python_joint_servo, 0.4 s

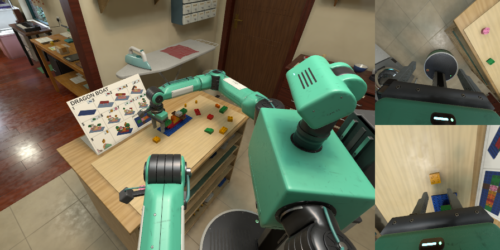R joints 80 62 -80 103 86 -92 -18, 570 -371 84, -1 0 -100, 84 -53 -1, 49. L joints 101 47 -76 128 -70 103 -91, 412 176 253, 0 0 -100, 10 -99 0, 110. Torso joints 554. Base. Camera 354 414 792, 6 -76 -65, -99 -10 3
right.servo_j([1.396, 1.081, -1.397, 1.790, 1.501, -1.613, -0.305])
right.gripper.move(0.049)
left.servo_j([1.768, 0.829, -1.325, 2.229, -1.221, 1.792, -1.585])
left.gripper.move(0.110)
torso.move(0.554)
base.move(0.000, 0.000, 0.000)

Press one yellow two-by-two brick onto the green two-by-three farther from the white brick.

right.servo_j([1.350, 1.031, -1.411, 1.770, 1.457, -1.560, -0.284])
left.servo_j([1.767, 0.830, -1.325, 2.230, -1.220, 1.791, -1.585])
